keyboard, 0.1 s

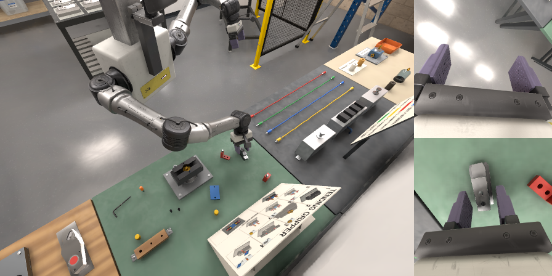R 175 838 537, 14 93 -35, -93 1 -37, 40. L 174 573 1083, 34 92 -18, -41 -3 -91, 94. Base. Camera 868, 0 81 59, 100 0 0

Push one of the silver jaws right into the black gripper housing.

R> x39
